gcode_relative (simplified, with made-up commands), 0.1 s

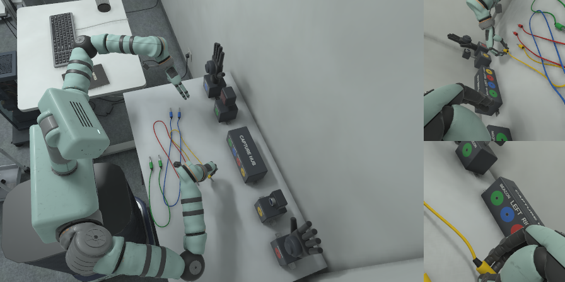R 533 -41 848, 5 -1 -100, 93 36 5, 8, tips 12 29 104, 18 50 105, 4 50 105. L 519 321 969, 29 0 -96, -27 96 -8, 81, tips 13 10 103, 18 -89 104, 3 -90 105. Base. Camera 330 -427 1872, 23 45 -86, 94 -32 8

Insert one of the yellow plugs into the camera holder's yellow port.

T1 G91 G1 X7.1 Y-19.4 Z3.8 A-0.3 B-1.8 C6.8 S0.0
